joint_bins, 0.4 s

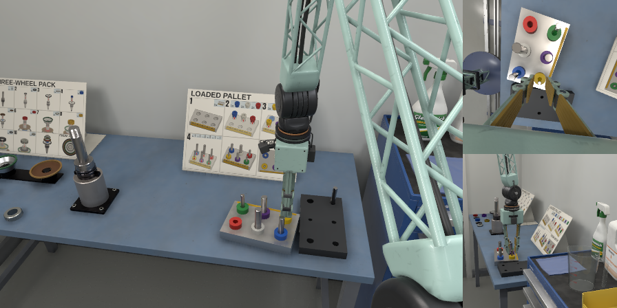R joints 73 45 125 -1 10 -72, 210 -587 90, 0 0 -100, 0 -100 -1, 33. Torso joints 232. Base. Camera 216 219 816, 16 -81 -56, -98 -17 -2

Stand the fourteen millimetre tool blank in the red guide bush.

135 112 124 129 148 120 49 128 128 128 128
